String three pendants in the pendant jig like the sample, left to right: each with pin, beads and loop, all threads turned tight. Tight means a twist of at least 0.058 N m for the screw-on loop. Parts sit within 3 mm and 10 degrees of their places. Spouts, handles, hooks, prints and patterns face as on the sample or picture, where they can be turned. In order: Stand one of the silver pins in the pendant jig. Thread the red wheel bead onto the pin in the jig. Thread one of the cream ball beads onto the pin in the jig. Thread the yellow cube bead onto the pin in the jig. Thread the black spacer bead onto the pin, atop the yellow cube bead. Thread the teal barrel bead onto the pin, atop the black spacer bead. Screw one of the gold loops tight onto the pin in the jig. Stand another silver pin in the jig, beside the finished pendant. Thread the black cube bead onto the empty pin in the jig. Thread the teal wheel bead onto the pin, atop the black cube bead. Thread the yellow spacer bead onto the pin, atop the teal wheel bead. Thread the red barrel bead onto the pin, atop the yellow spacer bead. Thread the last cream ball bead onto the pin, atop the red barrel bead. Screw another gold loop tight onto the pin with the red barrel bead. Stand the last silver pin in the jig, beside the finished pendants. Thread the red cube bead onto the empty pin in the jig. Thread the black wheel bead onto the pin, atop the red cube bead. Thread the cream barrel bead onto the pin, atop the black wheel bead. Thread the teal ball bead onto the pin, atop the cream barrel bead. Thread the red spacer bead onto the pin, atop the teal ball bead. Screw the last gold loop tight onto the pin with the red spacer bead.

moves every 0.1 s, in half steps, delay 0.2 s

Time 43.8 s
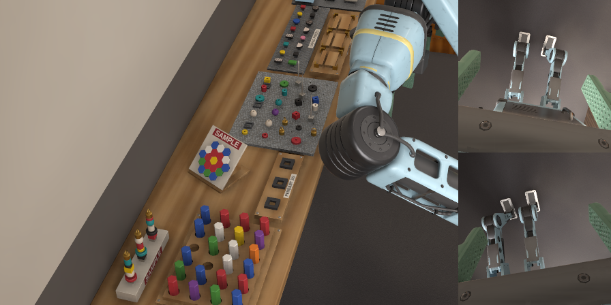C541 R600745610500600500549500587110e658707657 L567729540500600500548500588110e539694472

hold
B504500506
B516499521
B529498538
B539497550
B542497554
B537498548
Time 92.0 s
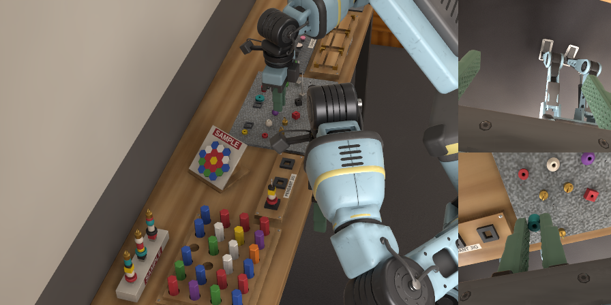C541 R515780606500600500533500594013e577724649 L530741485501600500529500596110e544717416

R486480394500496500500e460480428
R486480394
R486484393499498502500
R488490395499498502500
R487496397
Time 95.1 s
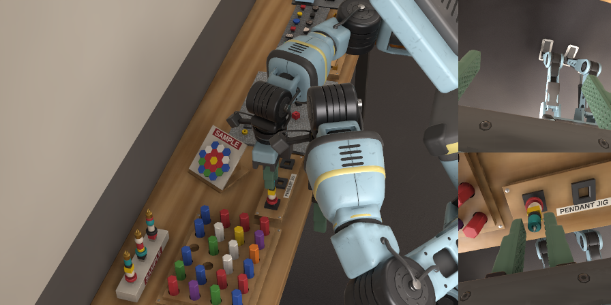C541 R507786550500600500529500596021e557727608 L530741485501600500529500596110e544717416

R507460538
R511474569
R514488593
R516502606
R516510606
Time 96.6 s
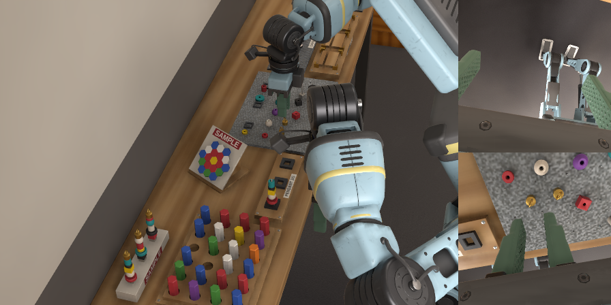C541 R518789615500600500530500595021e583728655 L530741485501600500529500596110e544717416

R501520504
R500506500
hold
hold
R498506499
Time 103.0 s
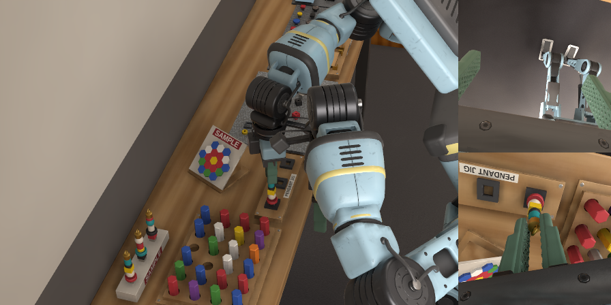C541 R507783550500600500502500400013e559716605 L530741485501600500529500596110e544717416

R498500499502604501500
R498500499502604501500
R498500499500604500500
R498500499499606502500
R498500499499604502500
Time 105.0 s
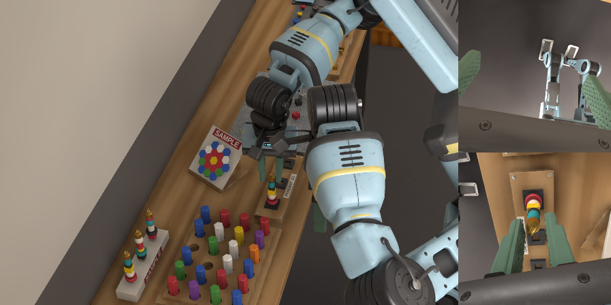C541 R507783550500600500400500503023e561707599 L530741485501600500529500596110e544717416

R500500500498392499500
R500500500499392502500e497512510
R500500500499392502500
R502500501500392500500
R502502501500392500500
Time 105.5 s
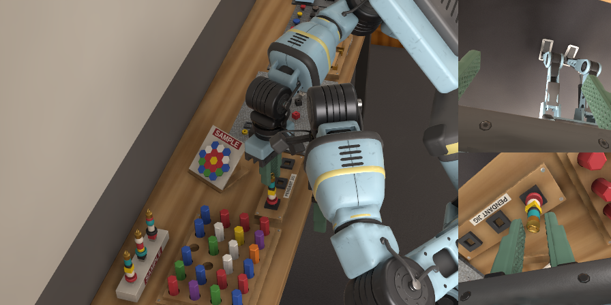C541 R507783550500600500446500416023e560712603 L530741485501600500529500596110e544717416

R500500500500392500500
R500500500500392500500
R500500500500392500500
R500500500498392499500e500508506
R500500500498392499500
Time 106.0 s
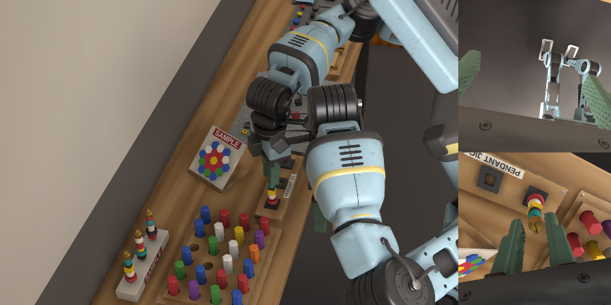C541 R507783550500600501544501410023e559717605 L530741485501600500529500596110e544717416

R500500500499392502500
R500500500499392502500
R500500500500390500500
R500500500500392500500
R500500500500392500500
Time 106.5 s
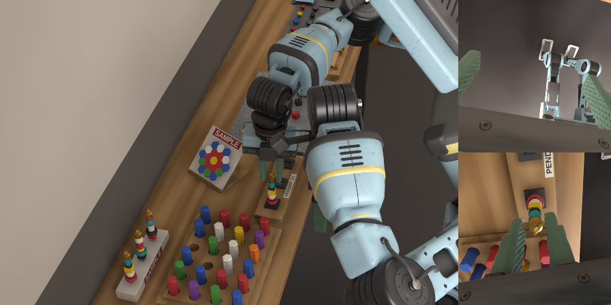C541 R507783550500600500600500491023e558721607 L530741485501600500529500596110e544717416

R500500500500392500500
R500502500498392499500e498506499
R500500500498392499500
R500498500499392502500
R500500500499394502500
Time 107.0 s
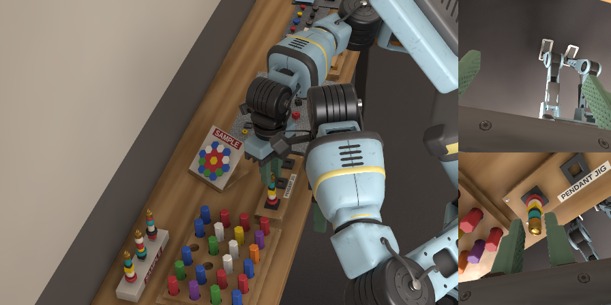C541 R507783550500600500559500581023e557724607 L530741485501600500529500596110e544717416

R500500500500392500500
R500500500500390500500
R500502500500392500500
R500500500500418500500
R500500500500460500500
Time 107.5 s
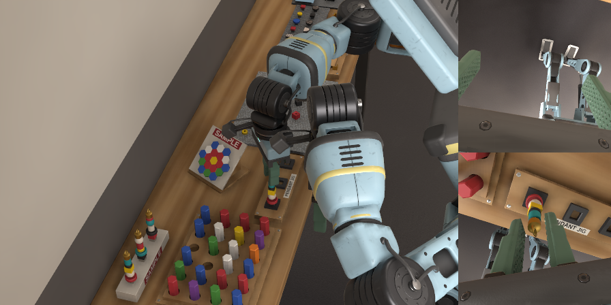C541 R507783550500600500461500592023e557727608 L530741485501600500529500596110e544717416

hold
hold
R500500500500502500477
hold
R500500500500500500500
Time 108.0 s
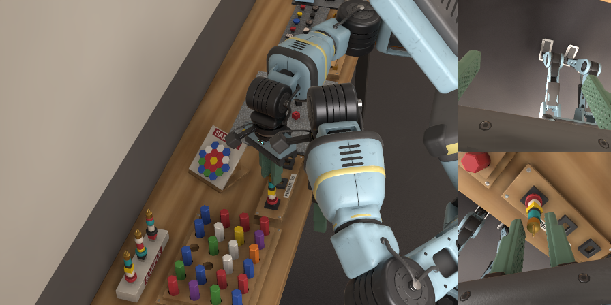C541 R507783550500600500437500578022e557728608 L530741485501600500529500596110e544717416

hold
R500500500500508500500
R500500500500546500500e501488498
R500500500500586500500
R500500500500602500500
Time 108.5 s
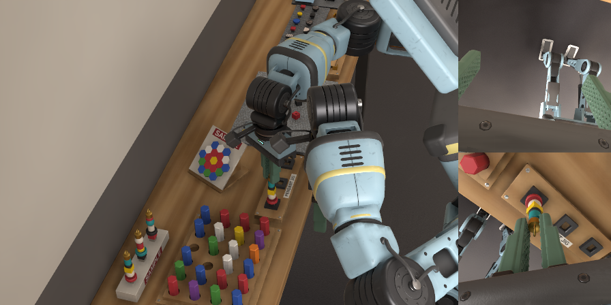C541 R507783550500600500443500582013e557728608 L530741485501600500529500596110e544717416

R500500500500608500500
R500500500500608500500
R500500500500608500500
R498500499500608500500
R498500499500608500500e503484497
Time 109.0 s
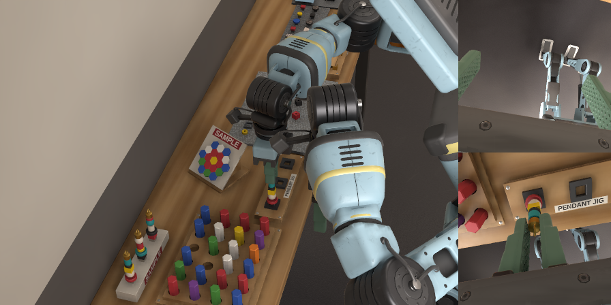C541 R507783550500600500537500593013e557725608 L530741485501600500529500596110e544717416

R500500500500606500500
R500500500502610501500
R500500500502608501500
R500500500500606500500
R500500500500608500500
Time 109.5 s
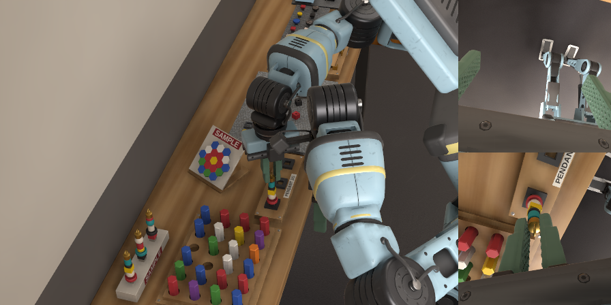C541 R507783550500600500599500516013e558722607 L530741485501600500529500596110e544717416

R500500500500608500500
R500500500502608501500e504482495
R500500500502608501500
R500500500502608501500
R500500500500608500500
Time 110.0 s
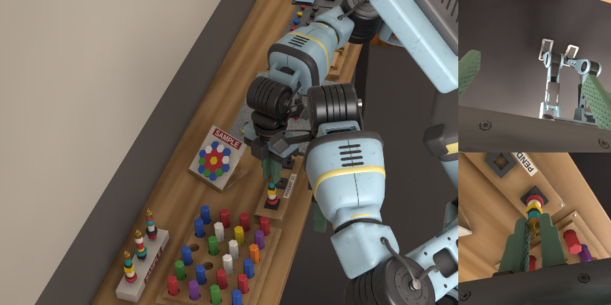C541 R507783550500600500565500424013e558719606 L530741485501600500529500596110e544717416

R498500499500608500500
R500500500501608498500e506478489
R500500500503608499500
R500500500502608501500
R500500500500608500500
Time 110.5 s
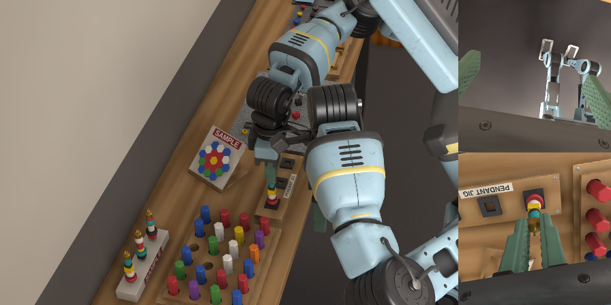C541 R507783550500600500468500405013e559714604 L530741485501600500529500596110e544717416

R500500500500608500500
R498500499501606498500
R498500499501608498500
R500500500500610500500
R500500500502600501500
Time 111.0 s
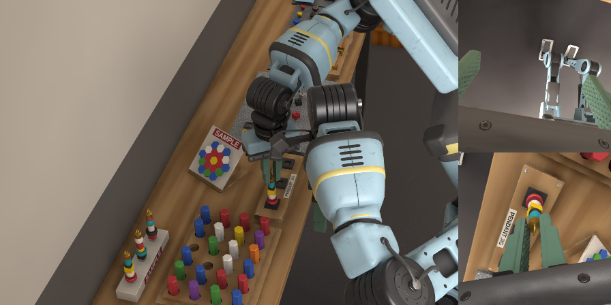C541 R507783550500600500402500478013e561710601 L530741485501600500529500596110e544717416

R500500500500562500500
R500500500500522500500
hold
hold
R500500500500500500510
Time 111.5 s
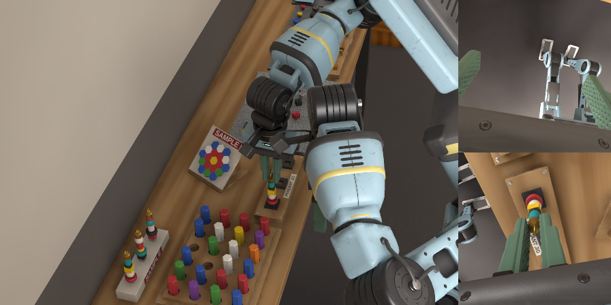C541 R507783550500600500407500536013e562706599 L530741485501600500529500596110e544717416

hold
hold
hold
R500500500500492500500
R500500500500454500500
R500500500500416500500e495512509
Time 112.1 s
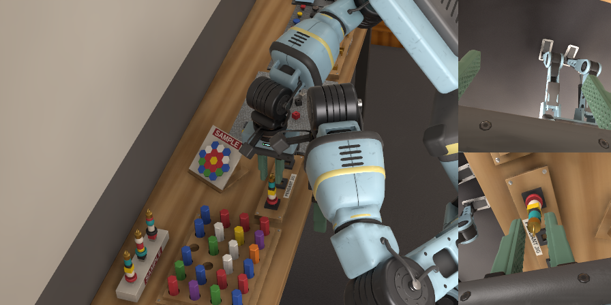C541 R507783550500600500407500536023e562706599 L530741485501600500529500596110e544717416

R500500500500400500500
R500500500500394500500
R500502500498394499500
R500500500498396499500
R500500500500396500500
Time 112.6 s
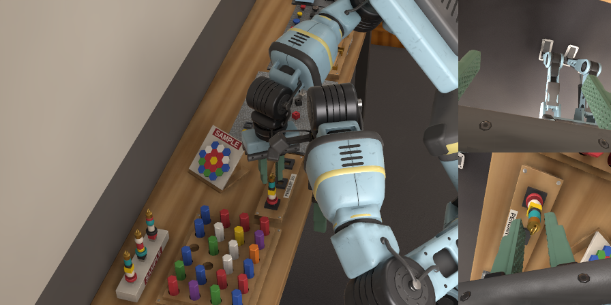C541 R507783550500600501407500464023e560710601 L530741485501600500529500596110e544717416

R500500500499394502500
R500500500499394502500e497514510
R500500500500394500500
R500500500500396500500
R500500500500394500500
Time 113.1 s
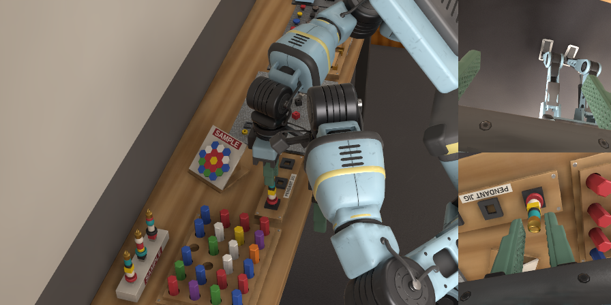C541 R507783550500600500480500402023e559715605 L530741485501600500529500596110e544717416

R500500500500394500500e499510504
R500500500498394499500
R500500500500396500500
R500502500500394500500
R500500500500392500500
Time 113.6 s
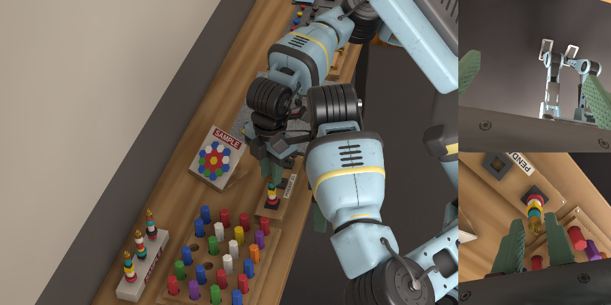C541 R507783550500600500572500431023e558719606 L530741485501600500529500596110e544717416

R500500500498394499500
R500500500498394499500e501506504
R500500500499394502500
R500500500499396502500
R500500500500396500500
